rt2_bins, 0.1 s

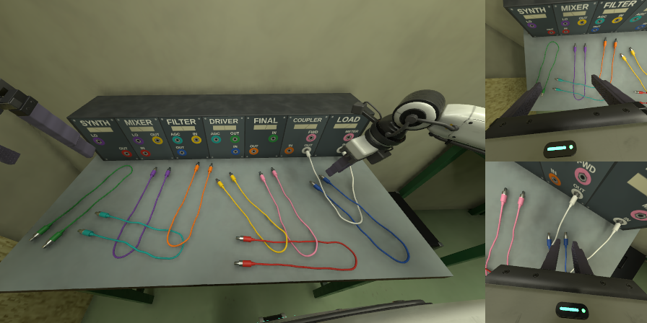R 464 -362 71, 28 9 -96, 28 -96 0, 30. L 431 330 260, 29 0 -96, 0 -100 0, 128. Base. Head -8 45. Camera 151 -11 470, 70 -9 -71, -13 -99 0

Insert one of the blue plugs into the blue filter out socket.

0 127 127 123 128 128 128 196 128 128 128 128 128 128 0 128 128 128 128 128
